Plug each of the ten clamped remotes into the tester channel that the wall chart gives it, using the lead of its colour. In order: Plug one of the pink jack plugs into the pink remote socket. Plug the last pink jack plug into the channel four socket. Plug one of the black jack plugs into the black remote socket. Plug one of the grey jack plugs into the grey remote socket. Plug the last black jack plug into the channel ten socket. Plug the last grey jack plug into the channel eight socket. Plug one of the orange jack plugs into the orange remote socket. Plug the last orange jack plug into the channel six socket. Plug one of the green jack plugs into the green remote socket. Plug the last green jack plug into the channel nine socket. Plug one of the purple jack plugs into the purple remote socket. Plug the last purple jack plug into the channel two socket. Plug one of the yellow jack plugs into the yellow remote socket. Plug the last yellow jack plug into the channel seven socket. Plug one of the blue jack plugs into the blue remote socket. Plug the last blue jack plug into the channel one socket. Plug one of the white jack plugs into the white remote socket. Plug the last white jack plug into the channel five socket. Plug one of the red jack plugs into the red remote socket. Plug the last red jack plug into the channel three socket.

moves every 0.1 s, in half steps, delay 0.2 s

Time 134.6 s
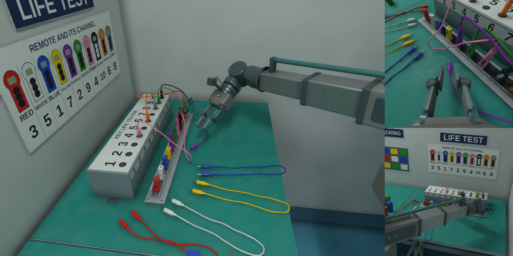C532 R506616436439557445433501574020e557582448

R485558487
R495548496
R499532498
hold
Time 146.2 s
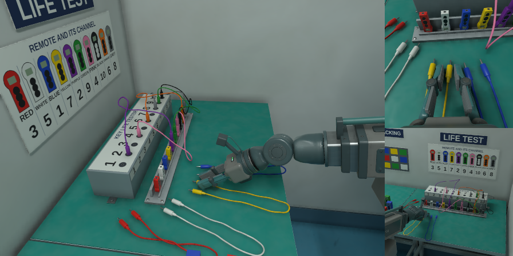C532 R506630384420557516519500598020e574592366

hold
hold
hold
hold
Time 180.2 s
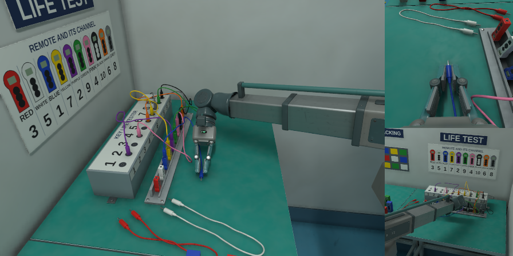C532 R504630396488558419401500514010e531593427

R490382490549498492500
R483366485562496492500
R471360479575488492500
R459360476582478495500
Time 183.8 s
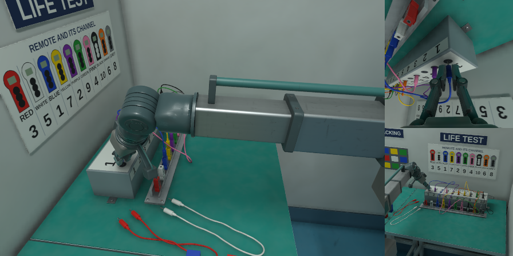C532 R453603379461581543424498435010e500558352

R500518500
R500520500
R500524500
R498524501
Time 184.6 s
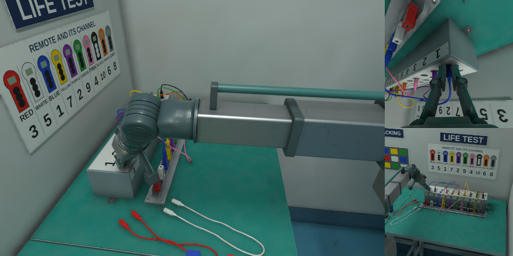C532 R453606379459580544425498434010e501562351

R498502501495502496510
R498500501495502496509
hold
R500496500
R502494499500500500500
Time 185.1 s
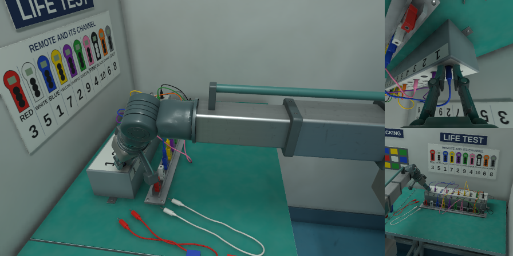C532 R453607379461581543424497435020e501561352

R505476494
R513448487
R516412485499504498500
R521390484492512493500
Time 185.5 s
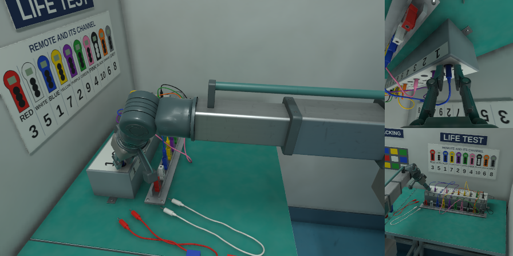C532 R453605379461582542424497435020e500560352

R535396483479536486500
R554420481464562477500
R570452479452580474500
R577476478445588475500
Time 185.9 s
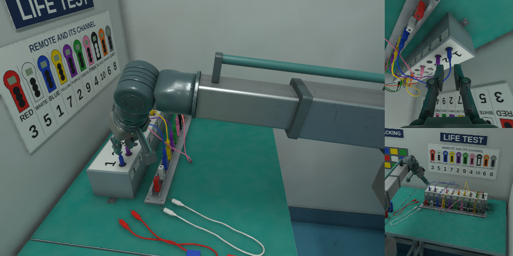C532 R457590376466584542420497440020e501545350

R579490481441592483500
R578498483439592489500
R576502484438592498500
R577506485438592505500
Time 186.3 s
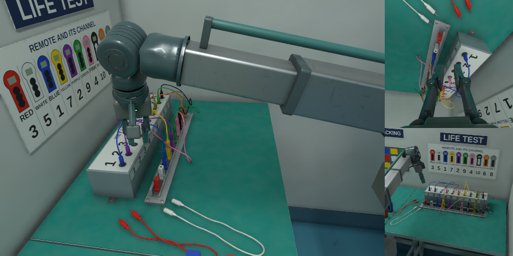C532 R469583373494597524401498484020e496533356

R575514485440592514500
R573524486442592523500
R566538487446592532500
R559552487451592538500
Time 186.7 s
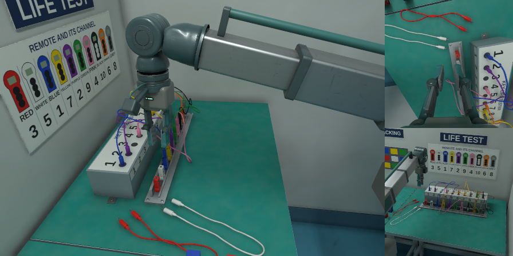C532 R481584370496600491407499536020e507533370

R550564486458592543500
R543574487464592548500
R536582487471592553500
R531588488479590554500
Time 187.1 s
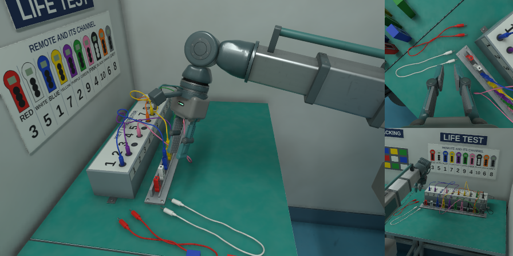C532 R491592368467590473438501578020e533545376

R525584490488580553500
R523578490494566545500
R517562492499548534500
R512548493501534524500
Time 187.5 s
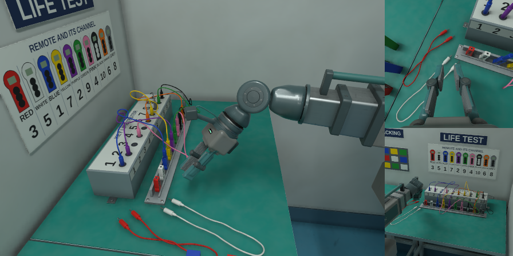C532 R496606366431572487484502599020e559566366

R506528495
hold
R500504500501502502500
hold
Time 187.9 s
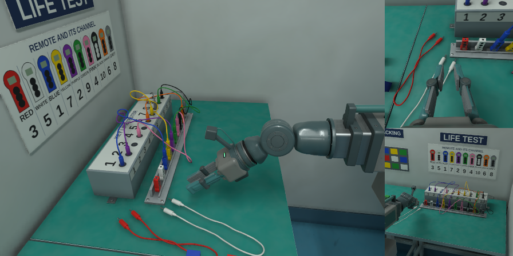C532 R499615365419559504507502600020e569578356

hold
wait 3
R500500503 B499500500
R501500504 B498500500
R501500504 B497500500
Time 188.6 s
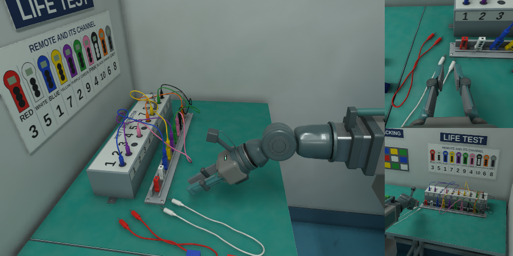C532 R499615365419558505508502600020e569579356

R502500506 B497500500
R501500507500502500500 B497500500
R500500510 B496500500
R501500512 B496500500
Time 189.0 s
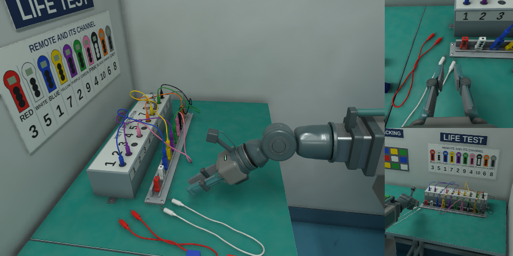C532 R499615364419558505508502600020e569579355

R501500512 B495500500
R503500513 B494500500
R503500513 B494500500
R502500516 B493500500
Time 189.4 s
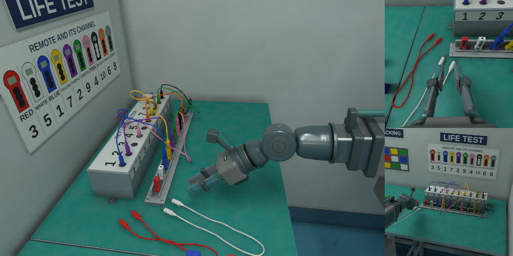C532 R499615365419558506508502600020e569579355

R503502520 B493500500
R503500520 B492500500
R503500520 B492500500
R503500520 B491500500
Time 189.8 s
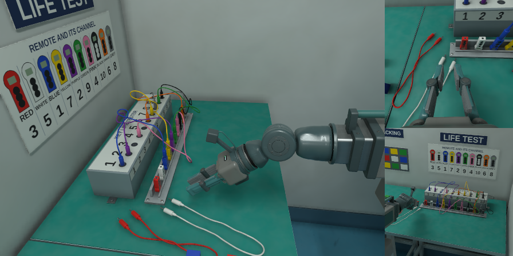C532 R499615365419558506508502600020e569579354

R504500522 B491500500
R504500522 B490500500
R504500525 B490500500
R504500525 B489500500
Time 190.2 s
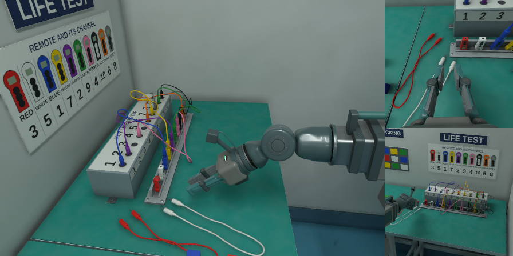C532 R499615364419558506508502600020e568579353

R504500528 B489500500
R505500529 B488500500
R505500532 B488500501
R505500532 B487500501
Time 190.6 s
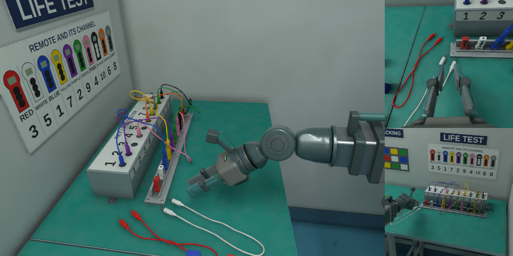C532 R499615364419558506508502600020e568579352

R506500534 B487500500
R504500532 B487500500
R506500534 B486500500
R507500535 B486500500
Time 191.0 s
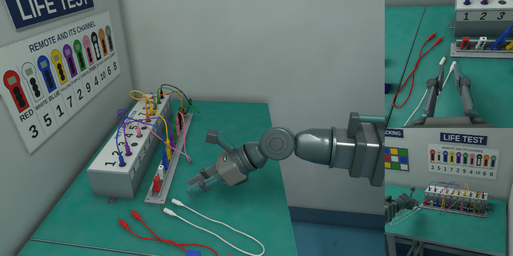C532 R499615364419558506508502600020e568579351

R507500535 B485500500
R505500536 B485500500
R505500536 B485500500
R505500536 B485500500
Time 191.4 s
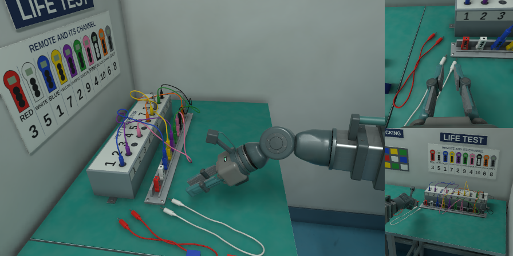C532 R499615364419558506508502600020e567579350

R506500541 B484500500
R506500541 B483500500
R506500541 B483500500
R506500541 B483500501
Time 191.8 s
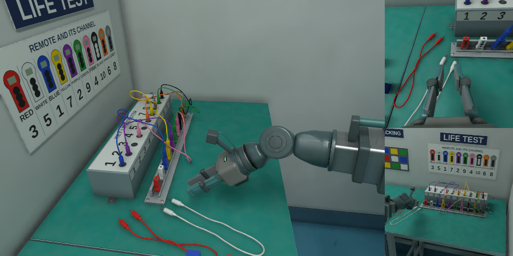C532 R499615364419558506508502600020e567579349

R507500542 B483500501
R507500542 B483500500
R507500542 B483500500
R506500544 B483500500
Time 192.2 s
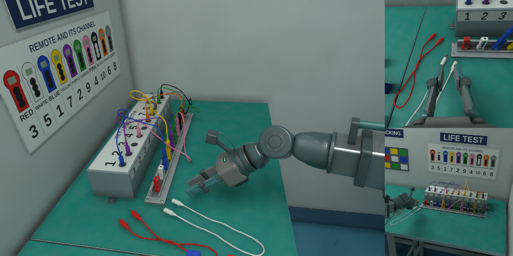C532 R498615363419558505508502600020e566579347

R507500545 B482500500
R507500545 B482500500
R507500545 B482500500
R507500545 B482500500
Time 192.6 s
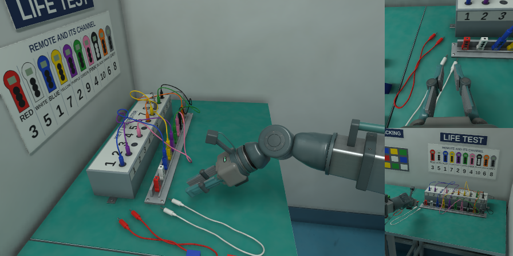C532 R498615363419558505508502600020e565579346

R507500545 B481500500
R507500545 B481500500
R507502545 B482500500
R508502547 B482500500
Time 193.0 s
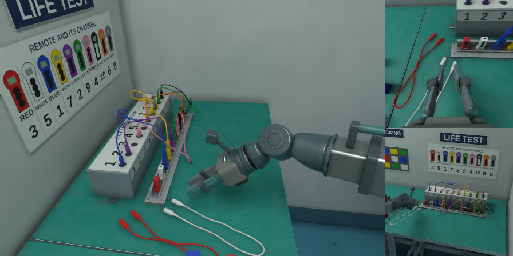C532 R498615363419558506508502600020e564579345

R508500547 B481500501
R507500545 B481500501
R507500545 B481500500
R507500548 B482500500
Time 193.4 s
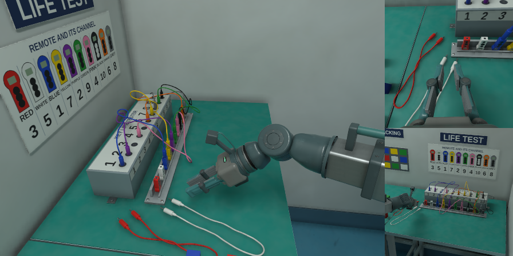C532 R498615363419558505508502600020e564580344

R508500547 B482500500
R507500545 B481500500
R507500545 B481500500
R507500545 B481500500
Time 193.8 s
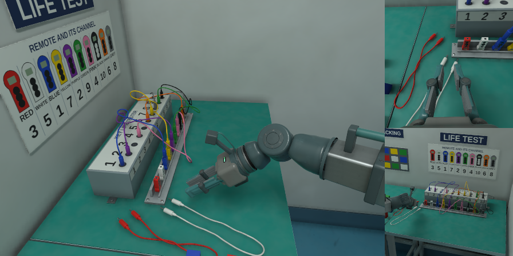C532 R498615363419558505508502600020e563580343

R508500547 B482500500
R507500545 B482500500
R507500545 B482500500
R507500545 B482500500
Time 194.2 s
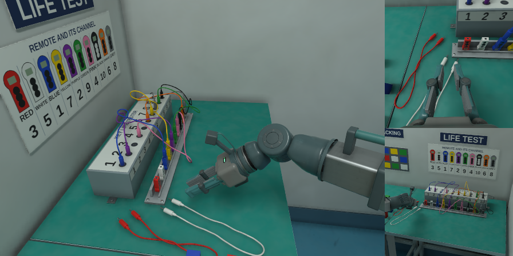C532 R498615363419558505508502600020e562580342

R507500545 B482500501
R507500545 B483501501
R507500542 B483501500
R504502542 B483500500
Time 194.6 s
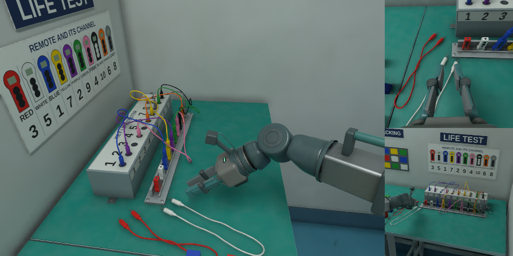C532 R498615363419558505508502600020e561580342

R507500542 B483499500
R506500541 B483500500
R506500541 B483501500
R506500541 B484500500
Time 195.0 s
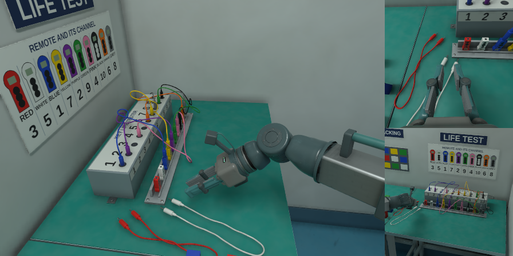C532 R498615363419558505508502600020e560580341

R508498540 B485499500
R508500540 B485500500
R504502538 B485501500
R505500536 B485500500
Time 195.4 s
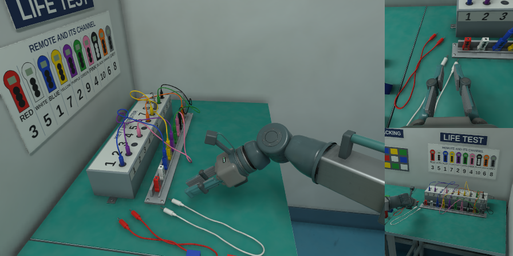C532 R498615363419558505508502600020e560580341

R508498537 B485500500
R507498535 B486500500
R503502533 B486500501
R506500534 B487500501
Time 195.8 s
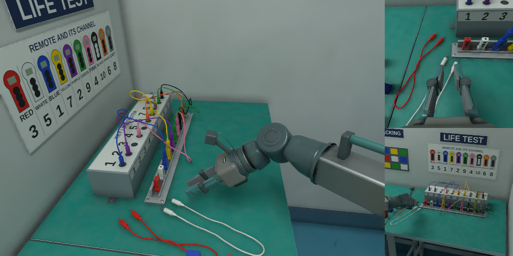C532 R498615363419558505508502600020e559580340

R506500534 B487500500
R504500532 B488500500
R505500529 B488500500
R503500528 B488500500
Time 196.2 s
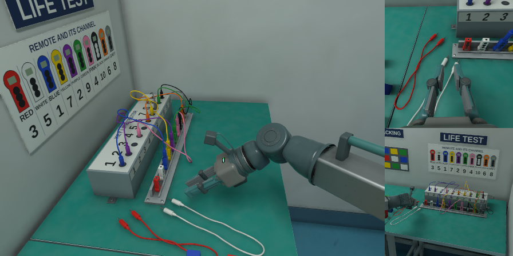C532 R498615363419558505508502600020e558580340

R503500528 B489500500
R505500526 B490500500
R505500526 B490500500
R504500525 B490500500
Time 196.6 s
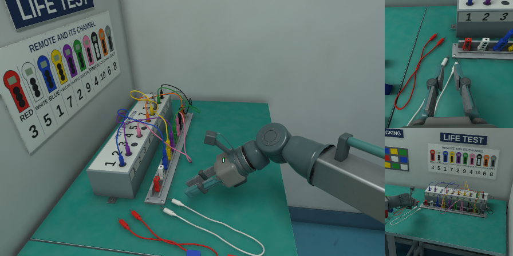C532 R498615363419558505508502600020e558580339

R504500522 B491500500
R504500522 B491500500
R503500520 B492500500
R502500519 B492500500
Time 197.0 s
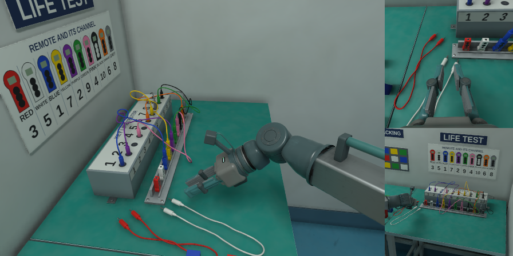C532 R498615363419558505508502600020e558580339

R502500519 B493500500
R503500518 B494500500
R504500515 B494500500
R503500513 B495500500
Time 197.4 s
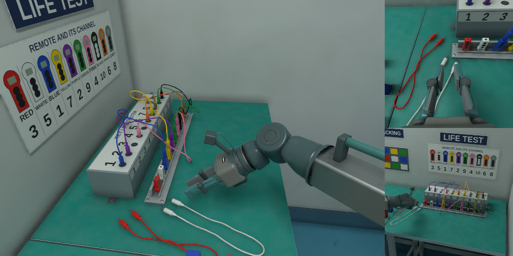C532 R498615363419558505508502600020e557580339

R501500512 B495500500
R501500512 B496500500
R501500512 B496501500
B497501500
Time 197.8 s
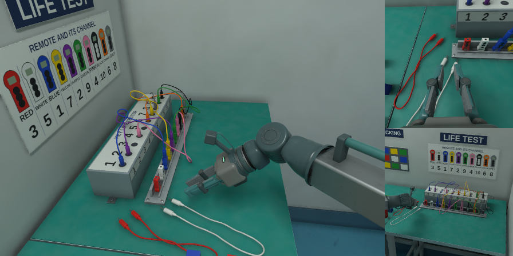C532 R498615363419558505508502600020e557580339

R500502507 B497500500
R501500504
R501500504 B498500500
hold
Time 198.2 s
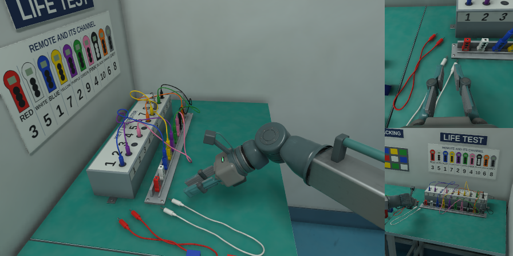C532 R497615363419558505508502600020e557580339

hold
hold
hold
hold
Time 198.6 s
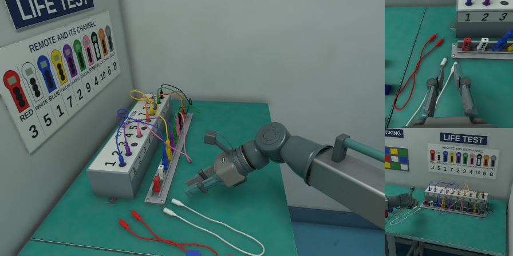C532 R497615363419558505508502600020e557580339

R488504504500510500500
R476510508500522500500
R464520512503540500500
R461528515503554500500
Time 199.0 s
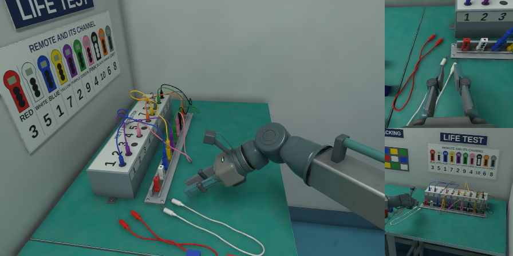C532 R497616364419558507510502599020e557580339

R464538512503562500500
R472546509503560500500
R481550505503544500500
R490548500501528502500
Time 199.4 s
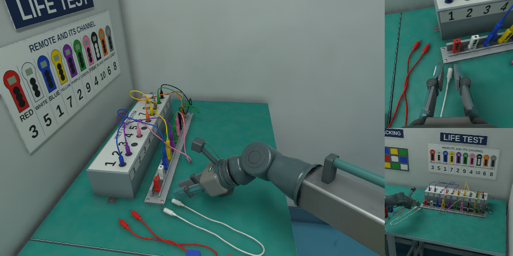C532 R491621366425558531538501592020e550584330

R497544500501512502500
R499534498
R500522500
hold
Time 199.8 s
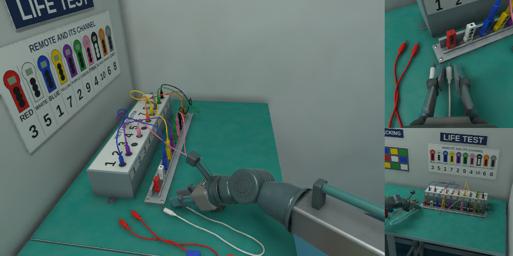C532 R489628366430557543553500585020e544591323

hold
hold
R500500500500500500480
hold
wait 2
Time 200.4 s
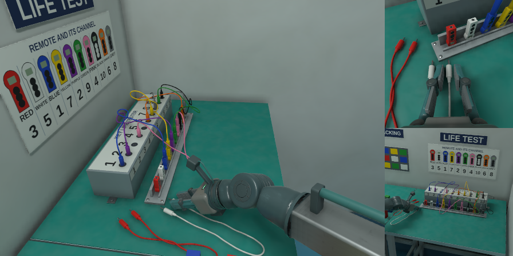C532 R489630366430557543553500585020e544593323

hold
hold
R500496500499500498500
R500478500496500495500
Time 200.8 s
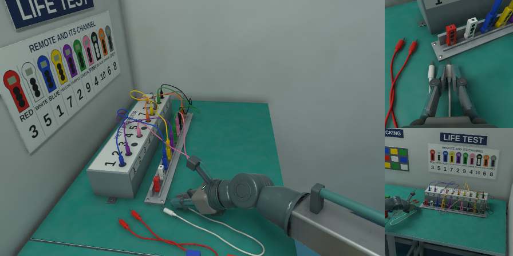C532 R489630366430557543553500585011e544594323

R498454501494500489500
R495428504486500475500
R492410509476498458500
R489396519467490440500
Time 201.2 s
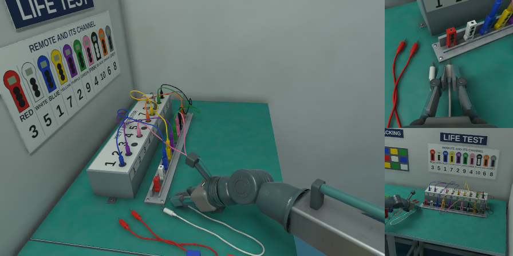C532 R489627366431559542553500585010e544590323

R489388526461478426500
R487390533464460420500
R485398537467446417500
R481412545472436418500
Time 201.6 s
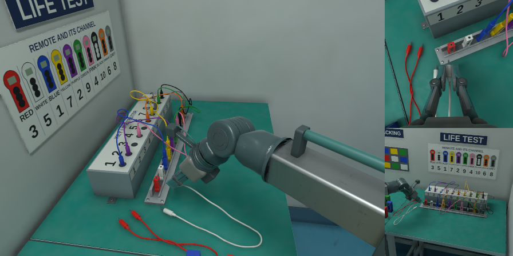C532 R487612368450582528548499588010e532566333

R479424551481430419500
R474442558489426420500
R470456563498422421500
R465470562506420425500
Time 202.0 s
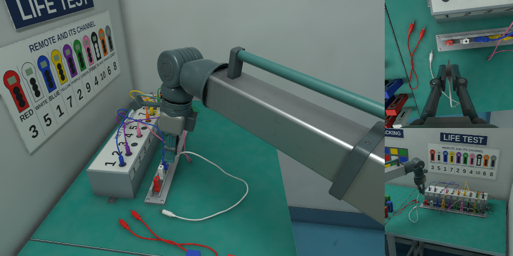C532 R484596375488599504517498599010e508543355

R459480559514418429500
R454498545521414436500
R453520528527412444500
R464550505525408461500
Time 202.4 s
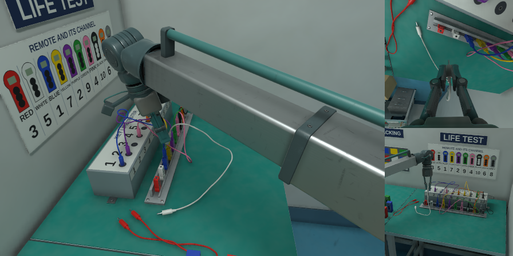C532 R480590385528595509473499596010e481539363

R480574487517410477500
R495584484508422491500
R501584484503440498500
R501570492502464499500
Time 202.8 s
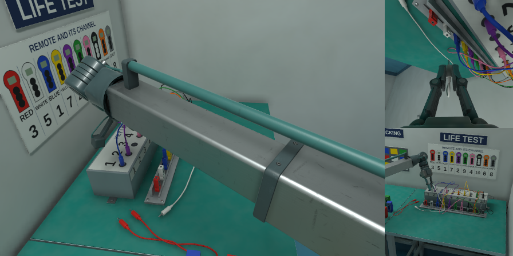C532 R473596388540583539430500571010e470550350

R499556496500482500500
R500534500
R500518500
hold
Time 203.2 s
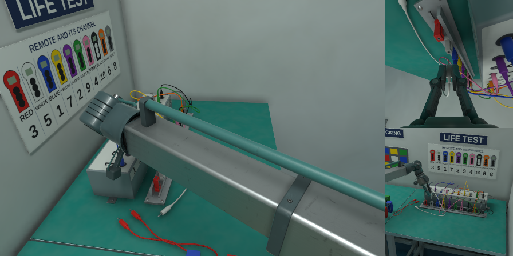C532 R473608386529582550413500550010e476562342

hold
hold
R500502500
R499506498
R497510500
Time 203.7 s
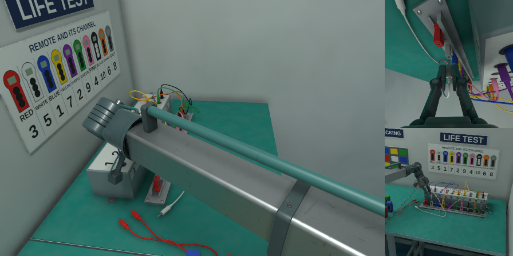C532 R473610386528582550413500549010e477564342

R497512500
R498514501
R500514500
R500514500
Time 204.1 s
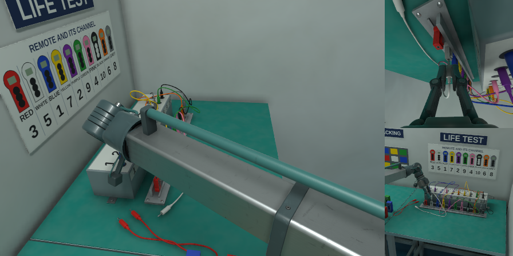C532 R473612386528582550413500549010e476565342

R500514500
R500516500
R500520500
R500522500
